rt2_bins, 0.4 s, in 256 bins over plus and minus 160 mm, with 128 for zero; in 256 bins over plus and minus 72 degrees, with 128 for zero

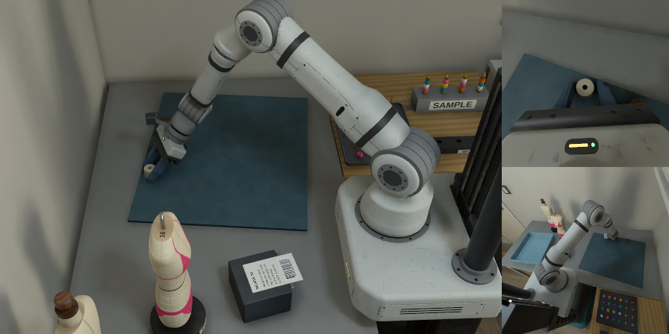R 634 -287 24, 59 21 -78, 33 -94 0, 44. Base. Camera 404 871 1153, -2 -72 -70, -100 4 0

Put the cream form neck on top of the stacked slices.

0 128 128 128 128 128 128 187 128 128 128
